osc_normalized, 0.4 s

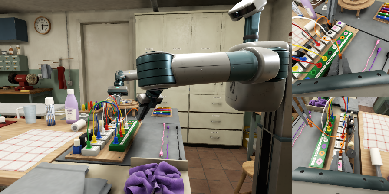R 768 -157 120, -2 62 -79, 100 2 -1, 12. L 579 -9 119, 41 -44 -79, -73 -68 0, 12. Base. Camera 405 964 387, 14 -98 -16, -99 -15 0

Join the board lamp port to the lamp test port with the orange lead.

[0.001, 0.296, -0.042, 0.222, 0.000, -0.005, 1.00, 0.317, -0.498, -0.045, -0.149, -0.160, 0.223, 1.00, 0.000, 0.000, 0.000]
